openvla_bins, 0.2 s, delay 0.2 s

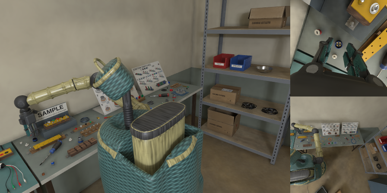R -751 247 1266, 5 92 39, 89 13 -43, 42. Base. Camera 735, -6 -92 -39

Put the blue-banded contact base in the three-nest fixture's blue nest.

128 135 131 128 128 128 96 128 128 128
